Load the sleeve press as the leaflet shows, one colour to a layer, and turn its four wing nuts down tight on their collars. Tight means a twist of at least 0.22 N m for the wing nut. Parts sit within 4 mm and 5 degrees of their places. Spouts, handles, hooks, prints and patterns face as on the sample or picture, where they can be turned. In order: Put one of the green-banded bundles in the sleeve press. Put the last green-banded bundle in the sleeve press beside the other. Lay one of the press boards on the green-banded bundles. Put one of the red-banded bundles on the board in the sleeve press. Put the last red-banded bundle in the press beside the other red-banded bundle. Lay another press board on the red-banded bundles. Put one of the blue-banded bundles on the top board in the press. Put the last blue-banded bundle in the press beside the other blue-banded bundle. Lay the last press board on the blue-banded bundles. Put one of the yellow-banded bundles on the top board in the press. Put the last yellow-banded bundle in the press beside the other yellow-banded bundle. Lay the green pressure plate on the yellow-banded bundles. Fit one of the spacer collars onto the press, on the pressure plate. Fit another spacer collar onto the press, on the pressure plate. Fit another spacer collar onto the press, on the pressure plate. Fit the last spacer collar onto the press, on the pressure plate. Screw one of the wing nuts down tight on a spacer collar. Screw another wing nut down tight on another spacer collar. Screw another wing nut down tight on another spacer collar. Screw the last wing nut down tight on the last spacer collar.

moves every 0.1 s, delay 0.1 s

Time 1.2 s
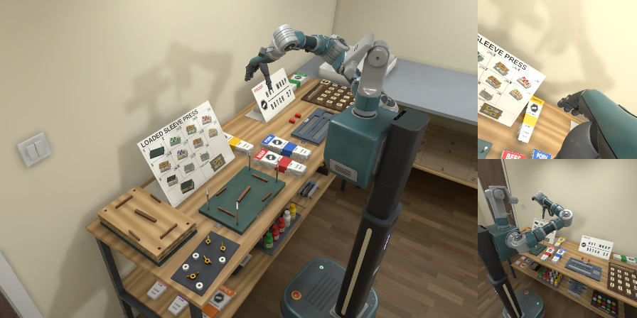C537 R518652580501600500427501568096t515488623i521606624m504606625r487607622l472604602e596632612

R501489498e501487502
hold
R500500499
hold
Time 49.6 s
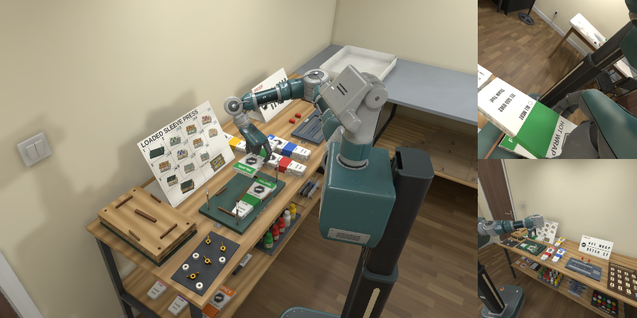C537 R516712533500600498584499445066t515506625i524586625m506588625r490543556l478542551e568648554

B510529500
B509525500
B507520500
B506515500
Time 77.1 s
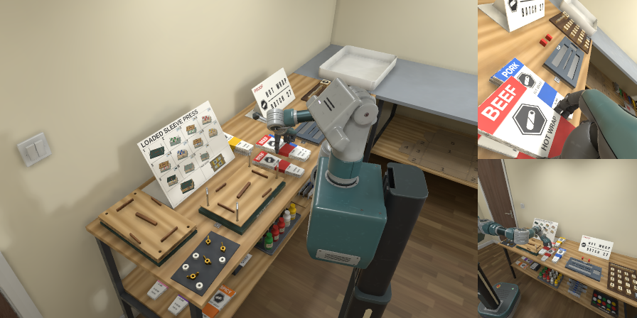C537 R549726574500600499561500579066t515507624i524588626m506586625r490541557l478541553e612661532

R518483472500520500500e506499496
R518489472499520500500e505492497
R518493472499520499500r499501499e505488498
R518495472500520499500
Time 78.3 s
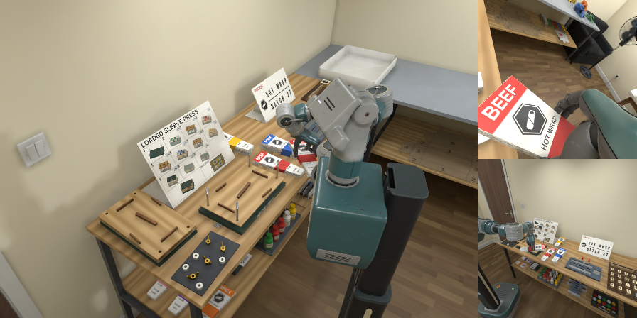C537 R568715540500600500600500507066t515507624i524588626m506586625r489542556l478542551e618645527

R489501457499520500500e487489507
R479502453499518500500e478503514
R467505455499513500500e469517522
R458507460499509500500
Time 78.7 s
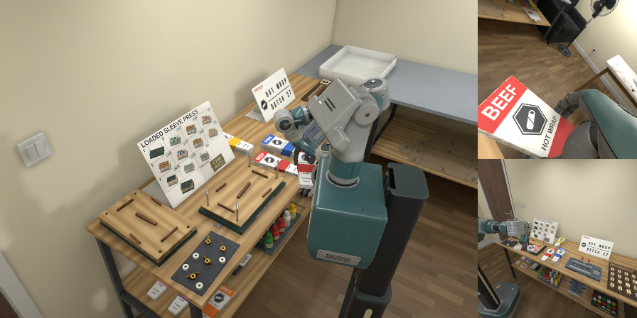C537 R563716523500600499598499481066t515507624i524588626m506586625r489542556l478542551e610645532

R453509464499506500500
R450508468
R448508473500503501500
R446508480500505501500
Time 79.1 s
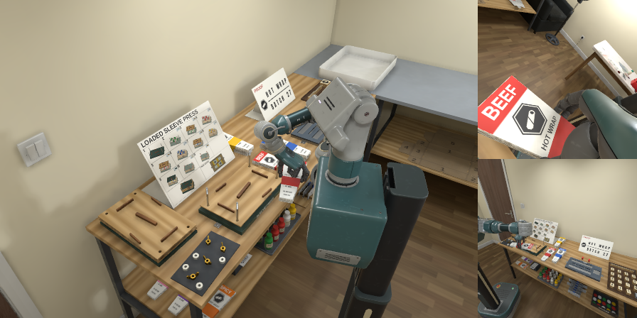C537 R544719509501600499596499474066t515507624i524588626m506586625r489542556l478542551e587657542

R448508496500510501500
R452507513500513501500
R465504533500516501500
R478504545500516501500
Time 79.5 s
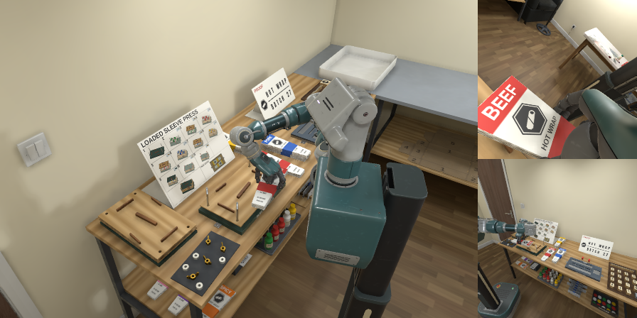C537 R523723509500600499592499460066t515507624i524588626m506586625r489542556l478542551e572664543

R488514541500513501500
R494525527500509501500
R497526512
R500519504
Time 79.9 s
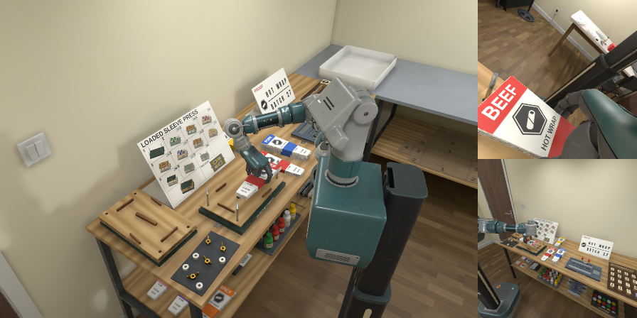C537 R518730524500600498583499445066t515507624i524588626m506586625r489542556l478542551e572666543

R501509499501500500500
hold
R501499499
hold
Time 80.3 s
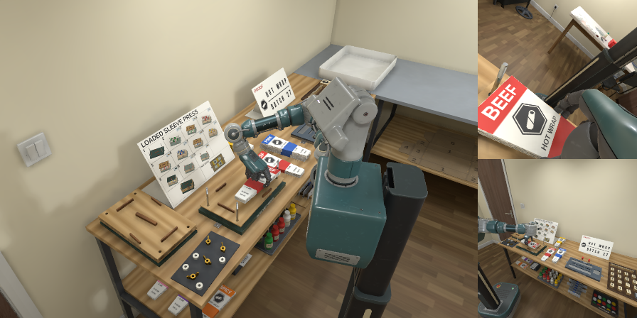C537 R518734524500600499583500445066t515507624i524588626m506586625r489542556l478542551e571666543

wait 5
B502502499
B508509498
R501499498 B513515497
B513515498
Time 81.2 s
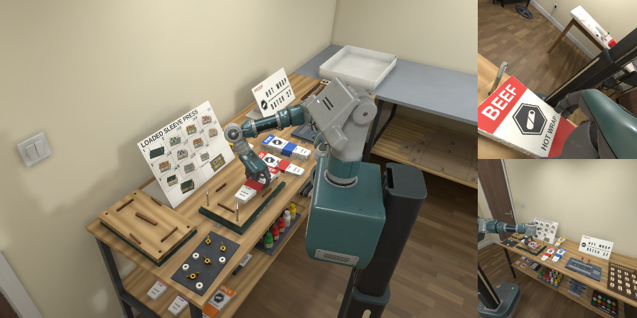C537 R516734523500600499583500444066t515507624i524588626m506586625r489542556l478542551e569666541

hold
hold
hold
hold
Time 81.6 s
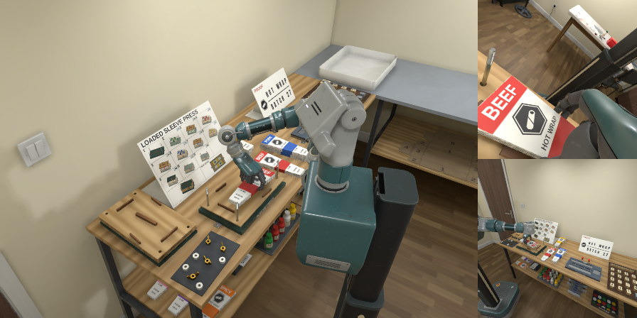C537 R514734521500600499583500444066t515507624i524588626m506586625r489542556l478542551e567666539

hold
R498499497
hold
hold
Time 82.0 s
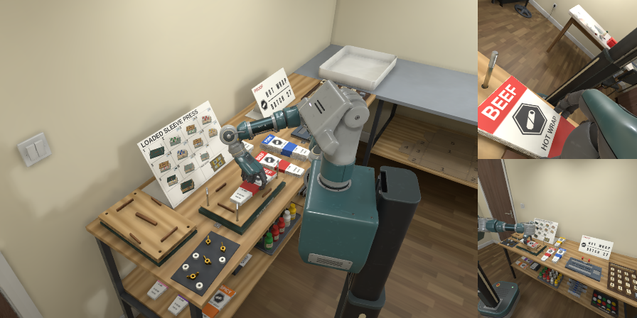C537 R513734521500600499583500444066t515507624i524588626m506586625r489542556l478542551e567666539

hold
R502504498
R502509498
R503513497501500500500
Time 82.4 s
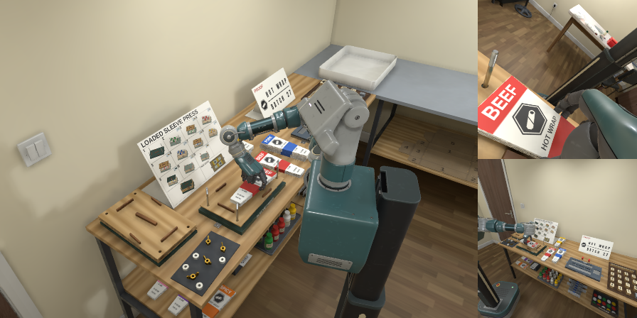C537 R514736521500600499583499444066t515507624i524588626m506586625r489542556l478542551e567667539

R503513497
R502512498
R501511499
R501509499
